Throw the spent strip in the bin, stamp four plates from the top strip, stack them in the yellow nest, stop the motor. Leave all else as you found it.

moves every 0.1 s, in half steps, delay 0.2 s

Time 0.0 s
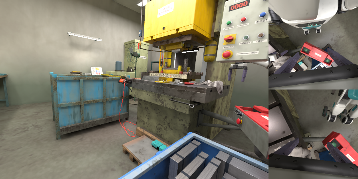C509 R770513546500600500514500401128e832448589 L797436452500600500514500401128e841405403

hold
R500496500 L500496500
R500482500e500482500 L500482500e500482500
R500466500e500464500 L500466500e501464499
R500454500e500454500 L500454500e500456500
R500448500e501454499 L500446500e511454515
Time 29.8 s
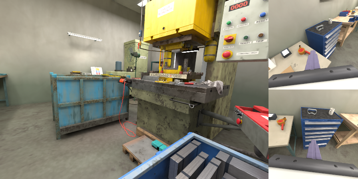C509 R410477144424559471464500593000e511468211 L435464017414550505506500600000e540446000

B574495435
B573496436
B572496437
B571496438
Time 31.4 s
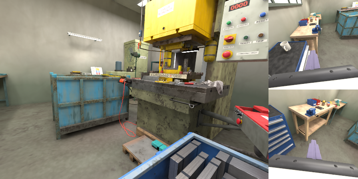C509 R374477261423559525531500595000e495468249 L313464148436550559568500574000e356446035

B524500479
B518500484
R499498499 L500498497 B513500488
R500498497500498500500 B508500493
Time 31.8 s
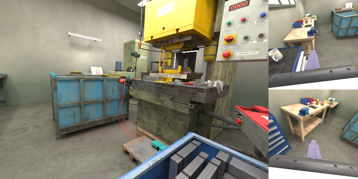C509 R375477276425559531539500592000e494468254 L305464168441550564573500568000e340446051

hold
B503500499
B507500498
B512500495
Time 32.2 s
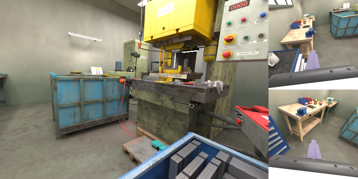C509 R375477280426559532540500592000e494468255 L303464174443550565575500566000e335446056

B517500493
B521500491
L500502500 B525500490
B530499488
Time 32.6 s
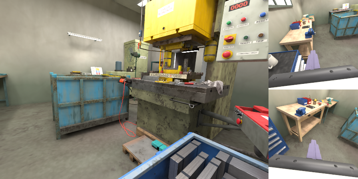C509 R374477283426559533541500591000e492468258 L301463178444550566576500565000e330446061

B534499486
B538499485
B541500483
R499500501 B545500482
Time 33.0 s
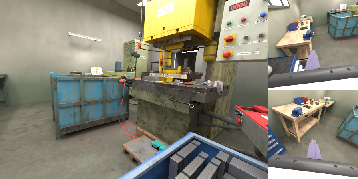C509 R370477294427559536544500590000e488468264 L293464192446550568578500562000e319446073

B549499480
R500502503 L500500503 B552499479
B555499477
B558499476
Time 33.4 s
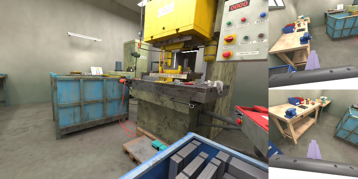C509 R365477311430559540549500587000e480468275 L282464213450550571582500558000e301446093

R500500500 B561498475
B564498474
B566498473
B568498472
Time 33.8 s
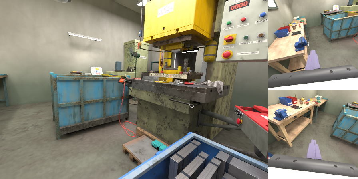C509 R359477334433559545555500583000e472468289 L270464242455550574585500552000e280446121

B570498472
B571499471
B572498470
B573498470
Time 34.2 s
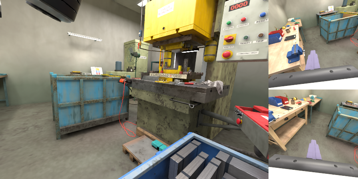C509 R355477361437559550562500578000e464468306 L258464276461550578590500544000e258446156

B574498470
B575498469
R500500500 B575498469
B575498470
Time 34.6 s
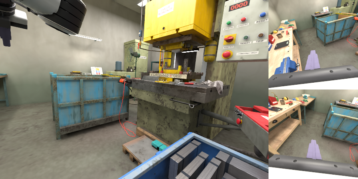C509 R353477390441559556569500572000e456468326 L249464315469550581593500536000e237446194

B575498470
B574498470
B573498470
B572498470
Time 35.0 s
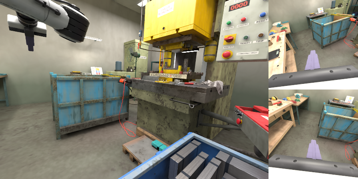C509 R354477420447559561576500565000e450468347 L242464355476550583596500527000e220446236

B570498471
B568498472
B567498473
B565499474
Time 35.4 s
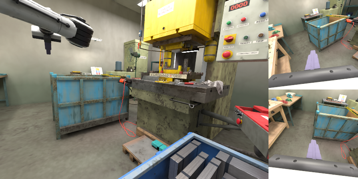C509 R357477449453559566581500558000e446468367 L240464394484550585598500518000e207446278

B562499475
B559499475
B556498477
B553499478
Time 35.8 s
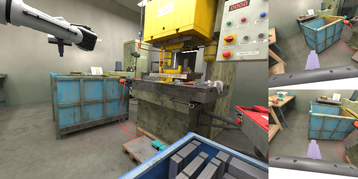C509 R362477474458559569586500552000e444468385 L241464429491550586599500510000e199446316

B550499480
B547499481
B543499482
R500500500 L499500499 B539500484
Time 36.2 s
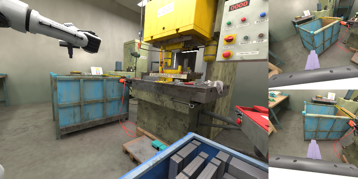C509 R368477495463559572589500546000e444468401 L245464458497550587600500504000e195446348

B535500486
B531500487
B527499489
L501498499 B522500491
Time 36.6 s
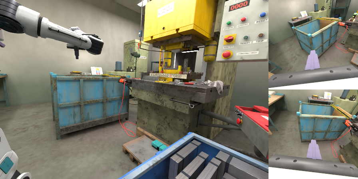C509 R373477510467559574591500541000e444468412 L248464479501550587600500499000e193446371

B518500493
B514500494
B509500496
B504500498
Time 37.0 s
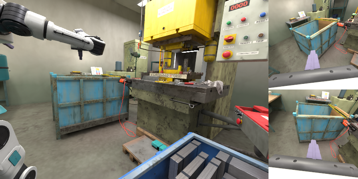C509 R376477519469559575592500539000e445468419 L250464492504550587600500496000e192446385

hold
hold
hold
hold
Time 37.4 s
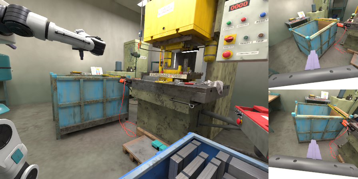C509 R377477521469559575593500538000e445468420 L251464495504550587600500495000e192446389

hold
B502500495
B504500487
B507500478
B510500470
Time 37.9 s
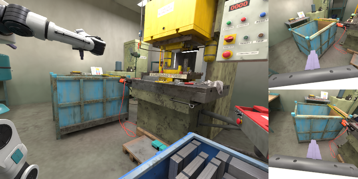C509 R379477520470559575593500537000e445468420 L252463496505550587600500494000e192446390

R503500500 L501500501 B513499462
L503500503 B515499454
L504500502 B517499447
B519499441
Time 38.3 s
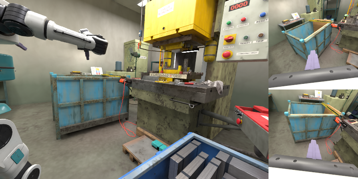C509 R395477519478559578596500527000e450468413 L266464507514550586599500484000e195446405

R500500500 B521499436
R501502499 B522499431
B523498426
R501500499 B525498422
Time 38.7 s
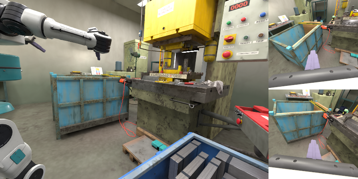C509 R424477512492559581600500509000e458468398 L295464524529550582594500466000e206446436

L503500500 B526498420
B526498419
B526498419
B526498419
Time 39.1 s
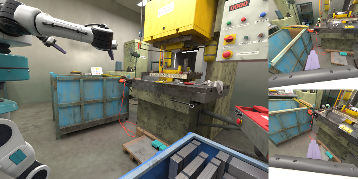C509 R458477495512559580599500485000e465468376 L337464537548550572583500445000e228446472

B526498420
B525498422
B524499425
L499498499 B523499429
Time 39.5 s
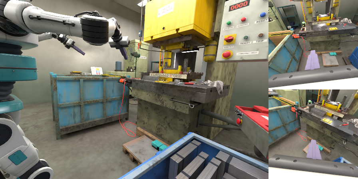C509 R488477469531559575592500462000e466468353 L381464540564550558567500426000e260446504

B521499434
B520499439
R500500500 B518499445
B515499452
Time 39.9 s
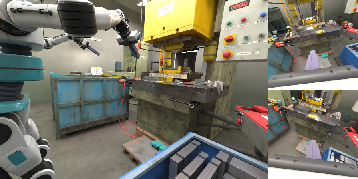C509 R508477442546559567582500443000e462468333 L418464534575550544550500414000e293446524

B513499460
R499498501 L497498500 B510500468
B508500476
L497500503 B505500484
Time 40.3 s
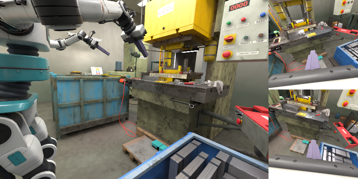C509 R518477422555559560574500432000e457468319 L442464526580550533538500408000e319446534

R500500503 L496500501
B504500500
B510500506
B519500511
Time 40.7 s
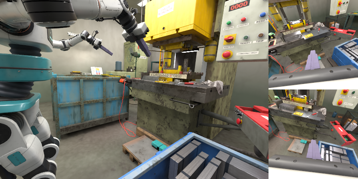C509 R521477417557559558571500430000e455468315 L448464523581550530534500406000e327446537

B528500515
L503502503 B537501519
B544501524
B550501528
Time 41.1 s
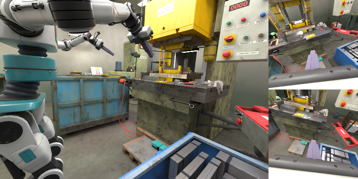C509 R528477428555559560573500432000e464468323 L451463531580550533538500407000e330446540

R500500503 L500502503 B556501530
B561502533
B564503535
B567503537
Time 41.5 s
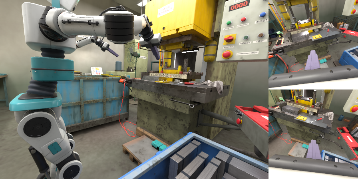C509 R544477456550559564579500439000e488468344 L458463552577550540546500411000e336446549

B569502538
B570502539
B569502538
B567503537
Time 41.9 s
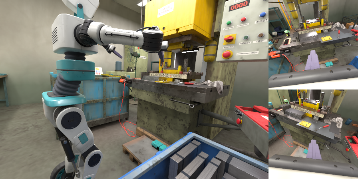C509 R561477495542559569585500448000e518468376 L465464580572550548555500417000e344446563

B565502535
B561502534
B557502531
B551502528
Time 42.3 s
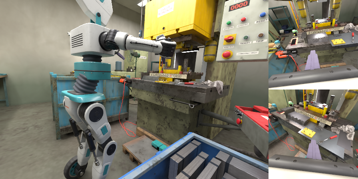C509 R574477534534559573591500458000e544468412 L469464608566550556564500423000e351446578

B544501524
B537500521
B529500516
R500500497 L501498499 B521500511
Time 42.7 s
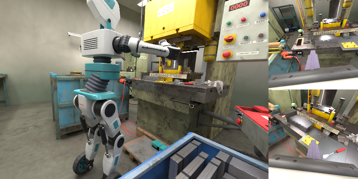C509 R581477564528559576594500465000e562468441 L470464629562550561570500429000e354446589

L500498497 B512500507
hold
hold
hold
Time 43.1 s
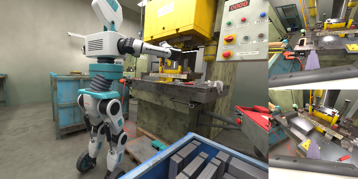C509 R583477575525559577595500468000e569468454 L470464637560550563572500431000e356446595

R500500500
hold
hold
hold
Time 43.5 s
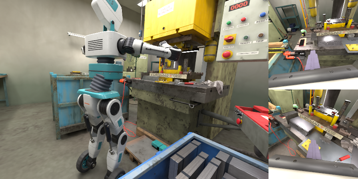C509 R582477574526559577595500468000e569468454 L470464636560550563572500431000e356446594

R512486481503506497500
R528472459507512496500
R540458440512516495500
R549450429513520494500
R552446426515520492500
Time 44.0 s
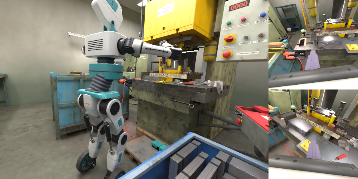C509 R585474570530556577593499464000e568467449 L470464636560550563572500431000e356446595

R552446423515520492500
R554444422515522492500
R554446422513522491500
R551446422513522491500
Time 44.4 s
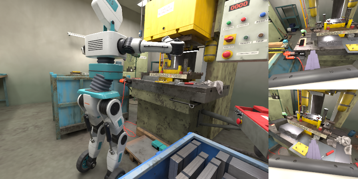C509 R596463554544546577587499451000e565460432 L470464636560550563572500431000e356446595

R552446421515522492500
R552446421515522492500
R552446421515522492500
R552446421515522492500e461474457
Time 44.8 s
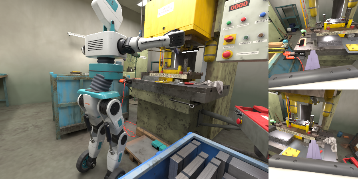C509 R608450537559534573577500437000e557451417 L470464636560550563572500431000e356446595

R552446421515522492500e465482464
R551446419515522492500e466490466
R551446419513522491500e469490471
R551446419513522491500
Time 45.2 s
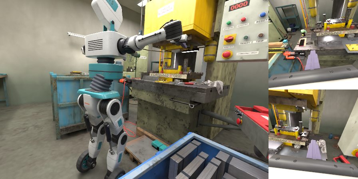C509 R619439519572523565566503425000e548445407 L470463636560550563572500431000e356446595

R551446419515522492500
R550444418515522492500
R550446418515524492500
R550446418515524492500
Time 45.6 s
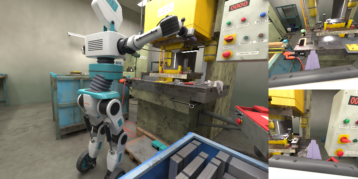C509 R630427501583512554554508416000e542443401 L470464636560550563572500431000e356446595

R550446418515522492500
R550446418513522491500
R550446418515522489500
R547448420515522492500
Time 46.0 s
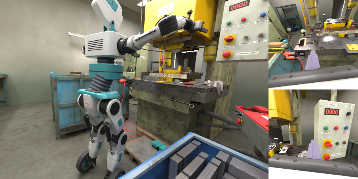C509 R641415483592502540539515409000e540444400 L470464636560550563572500431000e356446595

R544452426513520494500
R534462440510516493500
R525472456507512493500
R513484478504508496500
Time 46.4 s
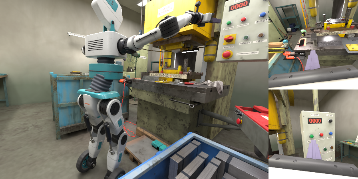C509 R651404466596493525526523406000e542445401 L470464636560550563572500431000e356446595

hold
hold
hold
R519500512
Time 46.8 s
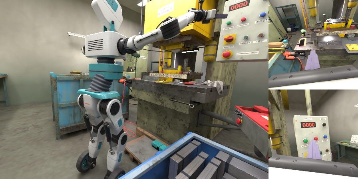C509 R655400460598489519521526406000e543446402 L470464636560550563573500431000e356446595

R538498528
R556500541
R563498543
R556498538
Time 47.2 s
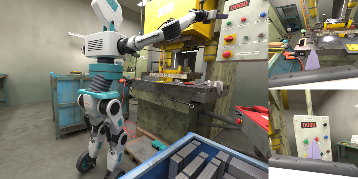C509 R659399463598489519521526406000e547447406 L470463636560550563573500431000e356446595

R542498529
R529498520
R520498517
R516500515
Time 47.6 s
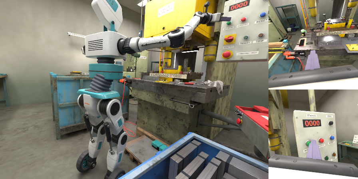C509 R671399471598490519521526406000e559453420 L470464636560550563573500431000e356446595

R516500512
R511500509
hold
hold
